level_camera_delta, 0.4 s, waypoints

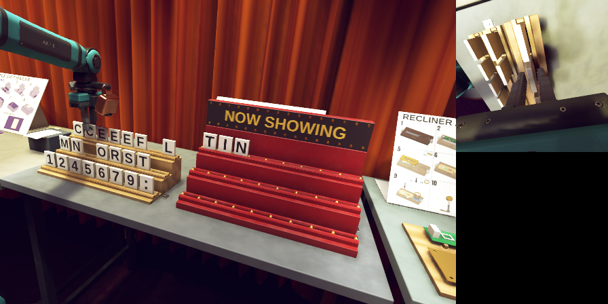R -475 255 906, 0 100 0, 33 0 95, 20. Camera 400, 3 32 95, 100 -9 0

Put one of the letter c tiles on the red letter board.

R500501501500500500480
